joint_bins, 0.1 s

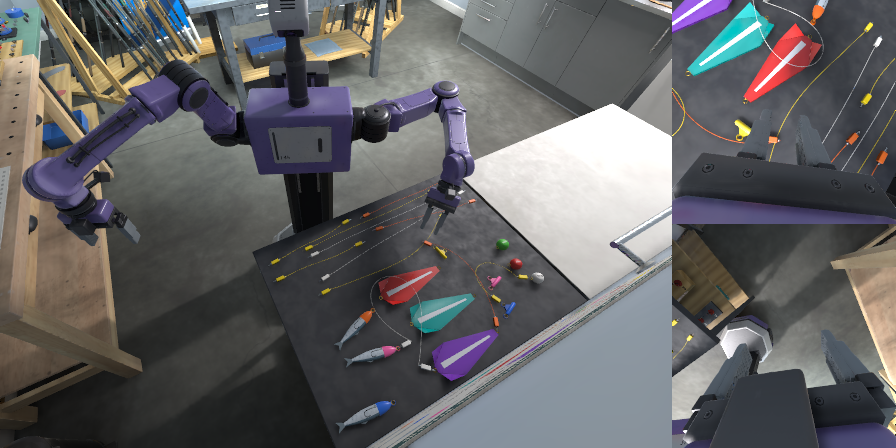R joints 150 -2 -42 81 49 -93 -14, 488 -468 273, 0 0 -100, 0 -100 0, 94. L joints 84 121 94 132 91 61 -45, 388 404 116, 51 -33 -79, -55 -83 -1, 34. Torso joints 688. Base. Camera 955 64 934, -59 4 -81, 6 100 1

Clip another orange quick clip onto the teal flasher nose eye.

128 128 128 129 128 129 128 255 128 120 129 131 132 140 105 92 129 128 128 128
